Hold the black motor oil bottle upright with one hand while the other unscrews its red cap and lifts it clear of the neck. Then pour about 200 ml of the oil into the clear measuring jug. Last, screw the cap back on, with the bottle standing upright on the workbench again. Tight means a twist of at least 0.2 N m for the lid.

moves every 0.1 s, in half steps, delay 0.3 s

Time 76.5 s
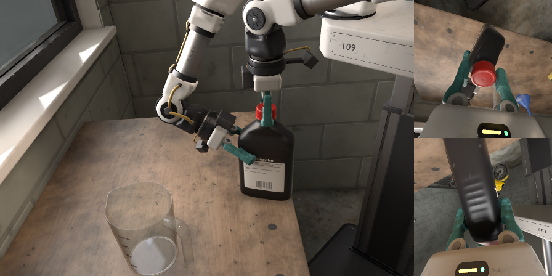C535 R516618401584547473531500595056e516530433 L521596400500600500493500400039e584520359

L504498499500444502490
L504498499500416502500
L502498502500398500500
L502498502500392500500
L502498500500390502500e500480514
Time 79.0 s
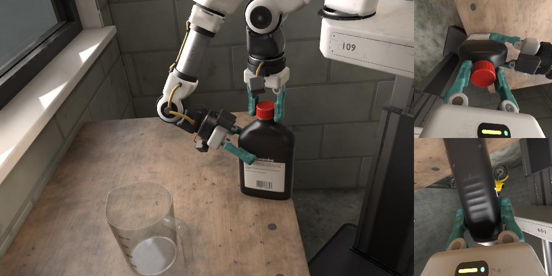C535 R516618401584547473531500595056e517530433 L521596400500600500412500547038e585502377

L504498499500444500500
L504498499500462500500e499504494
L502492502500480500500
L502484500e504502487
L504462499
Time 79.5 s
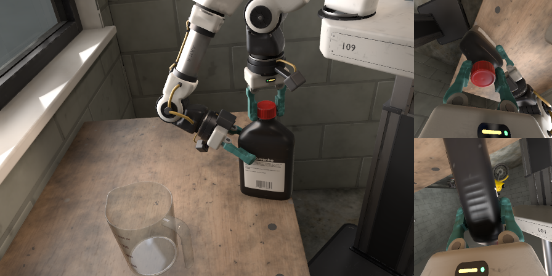C535 R516618401584547473531500595056e517530433 L521595400500600500402500478038e585501378

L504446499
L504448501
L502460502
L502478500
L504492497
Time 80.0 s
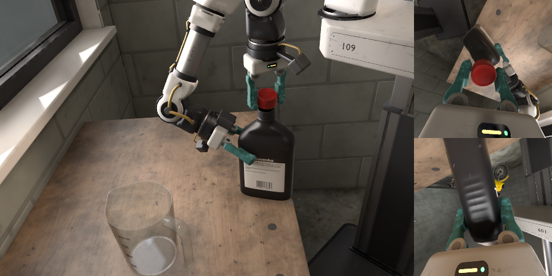C535 R516618401584547473531500595056e517529433 L521587400500600500404500472040e587499376

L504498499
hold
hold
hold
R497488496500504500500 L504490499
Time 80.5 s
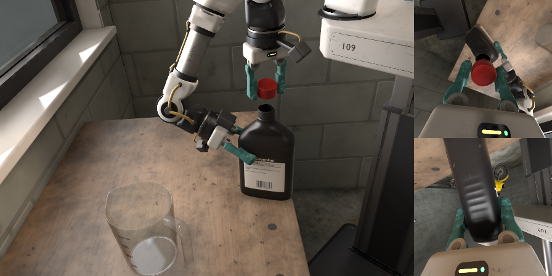C535 R516618401584547473531500595056e517529433 L521583400500600500404500473040e588497376

R492478489502508500500 L504480499
R487468484508516497500 L504470499
R484462478511524494500 L504466499
R480464477515528491500 L504468499
R478468475518530489500 L502476500
